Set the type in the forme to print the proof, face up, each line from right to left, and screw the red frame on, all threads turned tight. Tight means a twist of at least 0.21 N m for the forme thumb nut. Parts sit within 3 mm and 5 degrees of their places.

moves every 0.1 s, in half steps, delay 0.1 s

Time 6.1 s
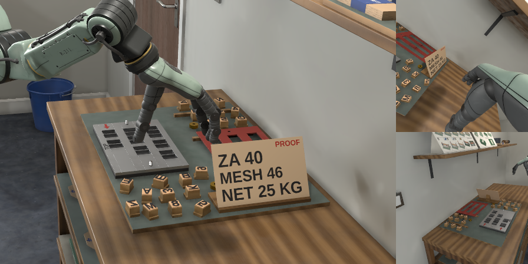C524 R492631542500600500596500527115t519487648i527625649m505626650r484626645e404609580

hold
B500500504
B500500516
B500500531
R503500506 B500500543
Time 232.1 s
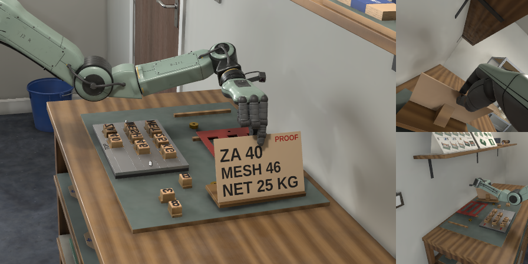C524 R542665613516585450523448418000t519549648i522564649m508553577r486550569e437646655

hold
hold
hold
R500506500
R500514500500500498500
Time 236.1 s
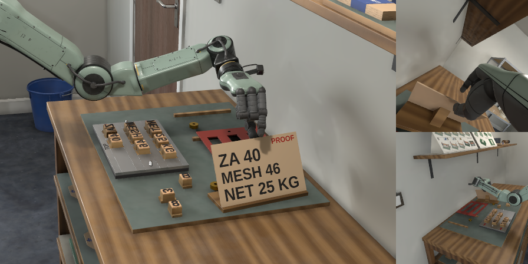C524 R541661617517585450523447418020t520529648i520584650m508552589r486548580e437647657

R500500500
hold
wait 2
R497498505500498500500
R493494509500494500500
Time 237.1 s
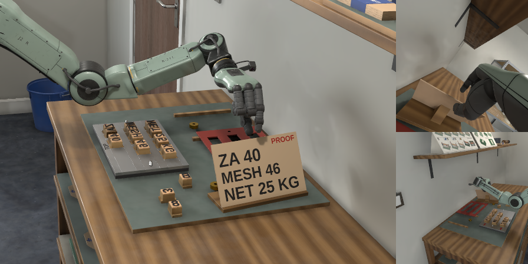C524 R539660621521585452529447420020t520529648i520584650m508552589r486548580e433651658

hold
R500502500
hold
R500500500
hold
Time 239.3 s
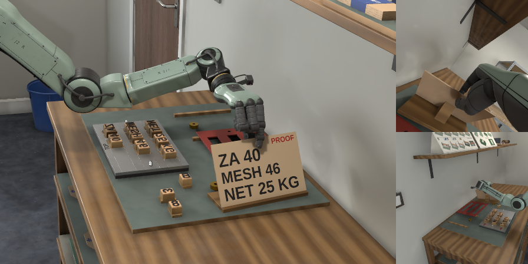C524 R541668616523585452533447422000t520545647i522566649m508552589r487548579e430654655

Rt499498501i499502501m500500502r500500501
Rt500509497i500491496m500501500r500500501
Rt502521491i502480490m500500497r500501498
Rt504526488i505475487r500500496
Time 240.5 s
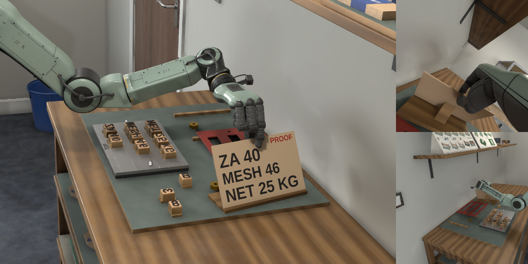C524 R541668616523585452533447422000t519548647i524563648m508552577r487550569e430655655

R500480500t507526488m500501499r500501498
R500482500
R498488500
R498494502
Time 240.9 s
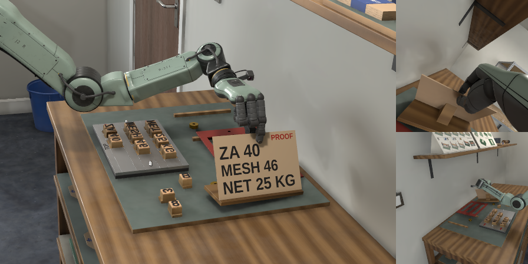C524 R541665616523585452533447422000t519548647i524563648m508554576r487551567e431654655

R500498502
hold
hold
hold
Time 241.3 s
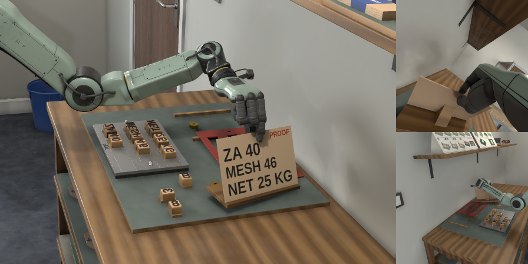C524 R541664616523585452533447422000t518549646i524563648m508554576r487551567e431654655

R498506500t509525489i503477488r500501500
R498516500500498502500
R500518500
R500516500
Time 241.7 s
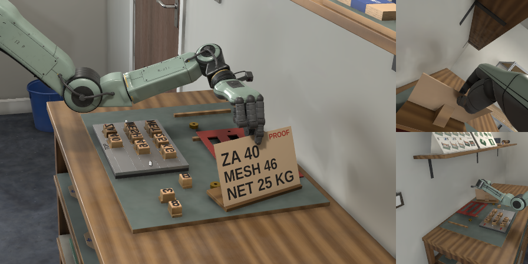C524 R541666616523585453534447422000t518549647i522563648m508554576r487552567e430654655

hold
hold
Rt510526488
hold
R501512496t508520492i503483492
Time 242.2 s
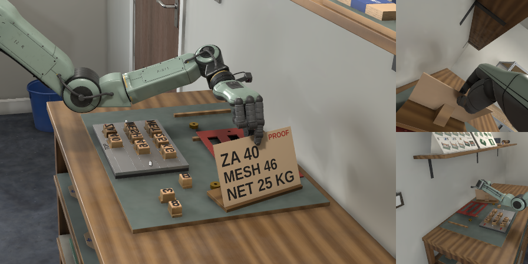C524 R540667617524585453534447422000t518549646i522563648m508554576r487552567e430655655

Rt503507498i501494498
Rt500499500i500500501
Ri500501500
Rt500499500
Rt500499500i500500499
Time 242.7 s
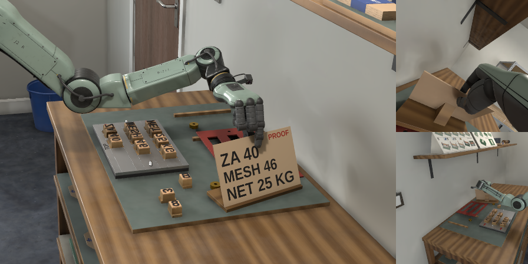C524 R541668616523585453534448422000t518547647i522566649m508554576r487552567e430655655

Rt500498500i499502500
Rt501491500i499509500m500499503r500499503
Rt501485501i498514501m500500505r500499506
Rt502481501i498515501m500497507r500499506
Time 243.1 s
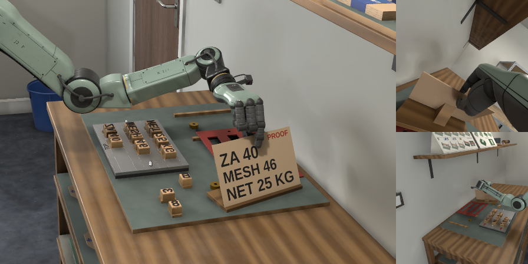C524 R540668616523585453534448422002t518541647i522571649m508553577r487551569e430655654

Rt501490501m500499508r500499507
Rt500497501m500501505r500499506
Rm500502504r500498505
Rm500500503
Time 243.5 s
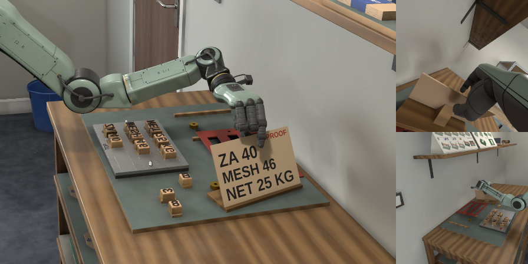C524 R541668616523585453534448422021t519528649i520583650m508552586r487549578e430655654

Rt500501500m500500503
Rm500500502
hold
Rm500500501
R500498502
R499492504
R497486506
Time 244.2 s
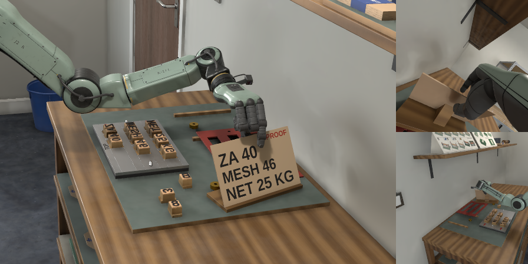C524 R541668616523585453534448422020t519529649i520584650m508552589r487548579e430655654

R493480511
R492474513
R494474513
R495482511
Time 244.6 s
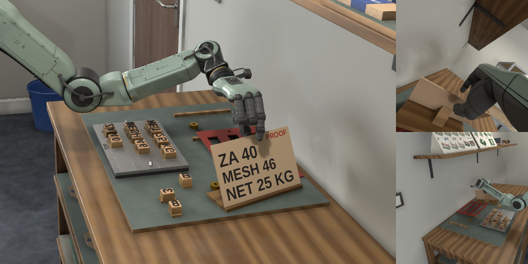C524 R539664618523585453534448422020t519529649i520584650m508552589r487548579e430655656

R499490506
R500496502
R500498500
hold
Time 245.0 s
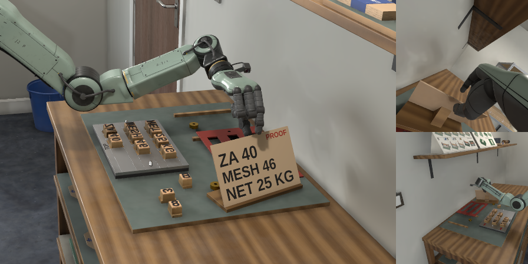C524 R539661620523585453534448422020t519529649i520584650m508552589r487548579e430654656

hold
R494496503500498500500
R491494507500494500500
R486494514500490500500
R484496516500488500500
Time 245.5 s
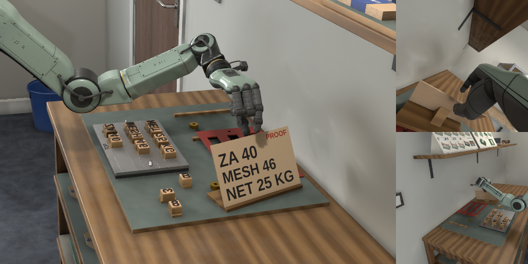C524 R538660621524585454537448423020t519529649i520584650m508552589r487548579e429655656

R488502512500492500500
R495508505
hold
R500504500
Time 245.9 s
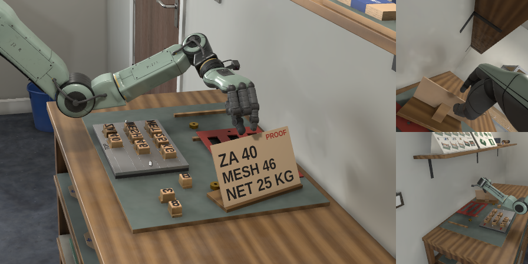C524 R536661623527585455540448425020t519529649i520584650m508552589r487548579e425659656

hold
hold
hold
hold
R503498495500496500500
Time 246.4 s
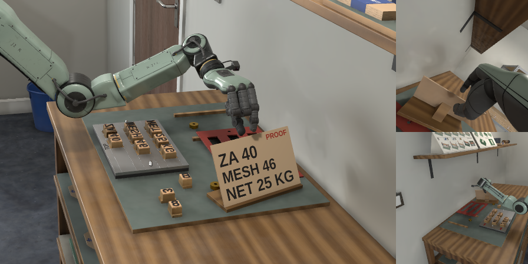C524 R536661623527585455540448425020t519529649i520584650m508552589r487548579e425659656

R507496493502492500500
R507498493
R505500493500496498500
R503502495
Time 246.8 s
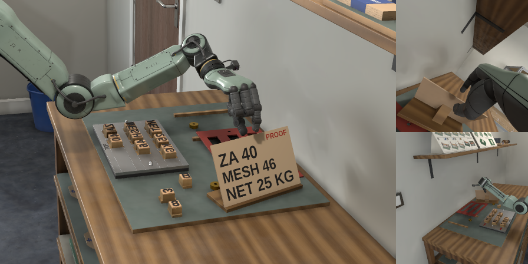C524 R537661622528585456543448426020t519529649i520584650m508552589r487548579e425659655

hold
hold
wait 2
R499508494504498499500t500504500i500498501
R498514486508496497500t500507500i500495501
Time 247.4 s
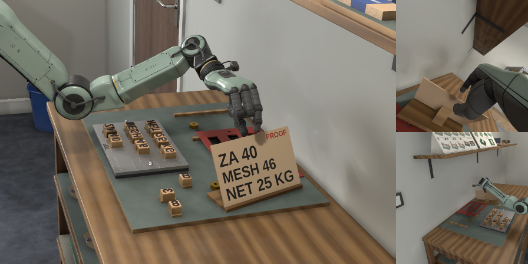C524 R537661621529585456544447427020t519529649i520584650m508552589r487548579e424660655

R500520484t500505500i501491500
R506522485t500505500i501493500
R507522491t500504500i501494500
R505516495t500504500
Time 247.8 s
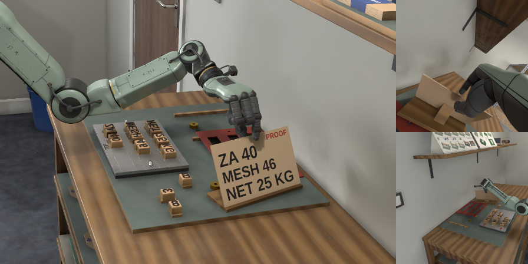C524 R538665618531586460544449426010t519535649i521576650m508552589r487548579e423661653

R504508497t500503499i500495499
R502502498t500502500i500499500
Ri500501500
hold
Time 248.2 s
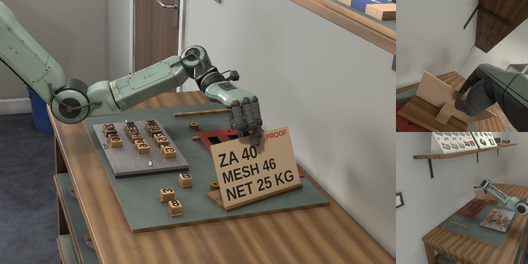C524 R539668618531586460544449426004t520539648i521571650m508552589r487548579e423662652

hold
Rt500502500i500498500
Rt500505500i500495500
Rt500505500i501495500
Rt500505500i501494500
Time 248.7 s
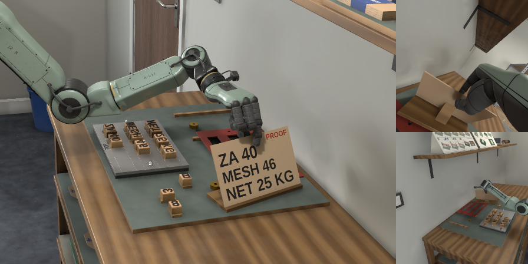C524 R539668618531586460544449426002t520541649i521571650m508552589r487548579e423662652

Rt500505500i501494500
Rt500505500i501494500
Rt500502500i500497500
Rt501512496i502487495m500500498r500500499
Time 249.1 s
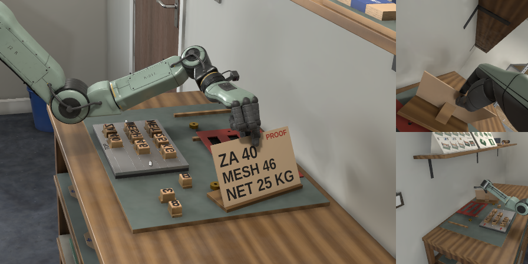C524 R539668618531586460544449426000t520546649i522566651m508552589r487548579e423662652

R500502500t502523490i504475489m500499496r500500497
Rt504532485i506468483r500500496
Rm500500496
R500498500t503532485i505468483m500500496r500500497
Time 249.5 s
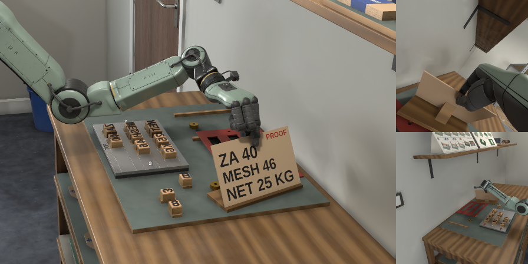C524 R539668618531586460544449426000t520548648i523563650m508552586r487548577e422662652

R500490500i506468484m500500496r500500497
R500480500t504531485m500500496r500500497
R500478500m500500496r500501497
R500480500t505531486m500500496r500501497
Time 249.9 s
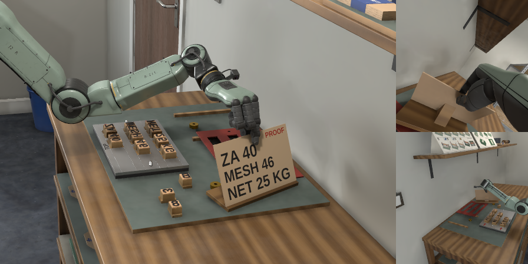C524 R539666618531586460544449426000t519549648i522564650m508552581r487548573e423661652

R498486500
R498492500m500501498r500501497
hold
hold
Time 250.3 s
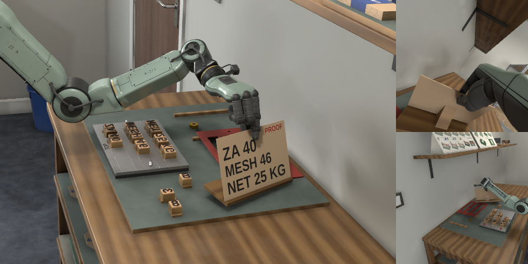C524 R538663618531586460544449426000t519549648i522564650m508552577r487549569e424661652

Rm500501499r499502499
hold
hold
R507496495497504496500
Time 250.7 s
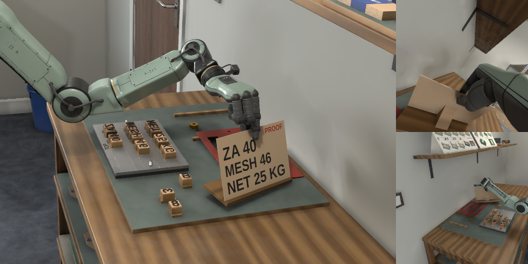C524 R538663618531586460544449426000t519549648i522564650m508554576r486552567e424661652

R515494490495510493500
R520500485493514491500
R524506481492518487500
R525510478492520485500
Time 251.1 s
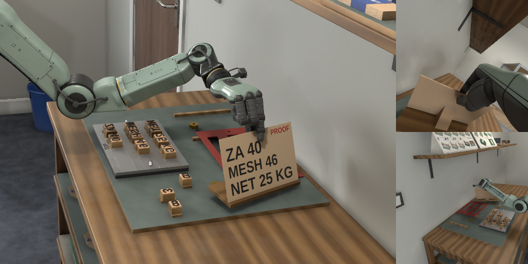C524 R542663615532583454535444425000t518549648i522564650m508554576r486552567e426658653

R525512478490518487500
R520510485491514491500
R511506492495508495500
R504502497497504496500t507530486
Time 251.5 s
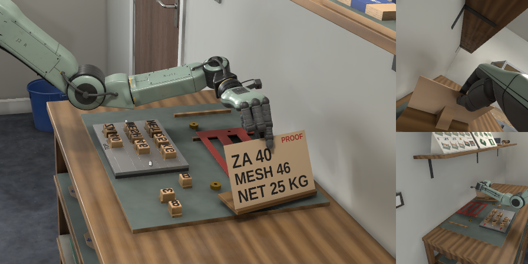C524 R547666610532577445521437425000t518549648i522564650m508554576r486552567e433652653

R502498498
R500498498
hold
hold
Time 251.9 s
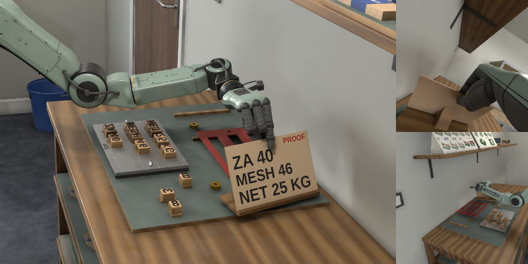C524 R548666609533576444519437425000t519549648i522564650m508554576r486552567e434650654

hold
R498506502
R498512502
R500514500
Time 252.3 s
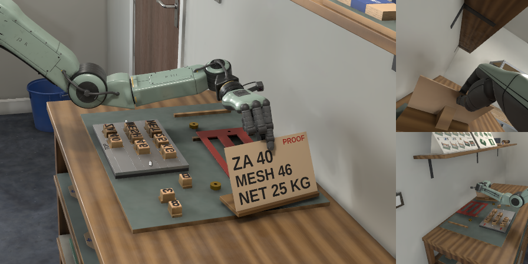C524 R547667610533576444519437425000t519549648i522564650m508554576r486552567e434651654

R500510500
hold
R498504500
hold
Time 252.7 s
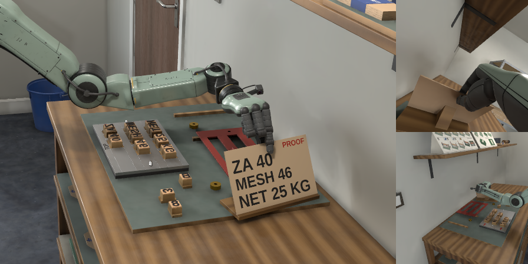C524 R547669610533576444519437425000t519549648i522564650m508554576r486552567e433651654

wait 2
Rt504516494i503483493
Rt500499500i500499500
Ri500501500
hold
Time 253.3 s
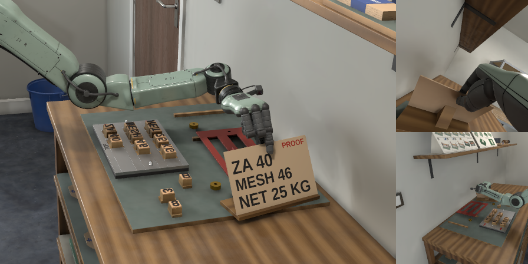C524 R547669610533576444519437425000t518547648i522565651m508554576r486552567e433651654

Rt501500500i500500499
Rt501499500i500500499
Rt500495500i499504499m500500501r500500501
R500500500t501490500i499509499m500500502r500498505
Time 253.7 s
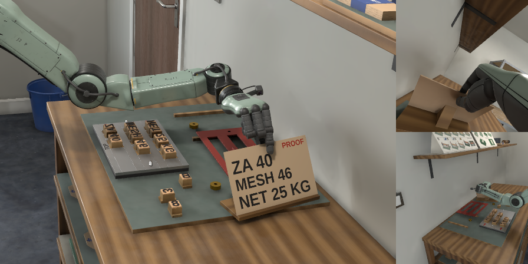C524 R547669610533576444519437425000t519546648i522567650m508554576r486552567e433651654

Rt501488500i499513499m500499508r500499506
Rt501488500i499512500m500499505r500499506
Rt500489500i499510500m500499508r501499506
Ri499507501m500500506r501499505
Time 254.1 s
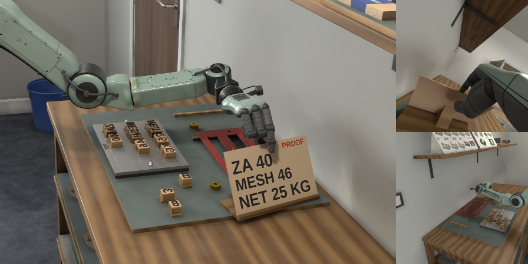C524 R547669609533576444519437425015t520533648i521580649m508553582r486550574e433651654

Rm500500506r500498504
hold
hold
Rr500500501
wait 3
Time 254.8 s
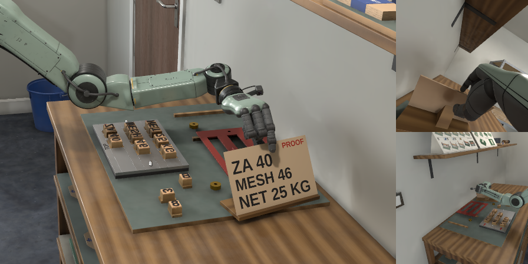C524 R547669610533576444519437425023t519527648i520586650m508552589r486548580e433651654

R500498500
R498494502
R497490506
R495482511
R492474513
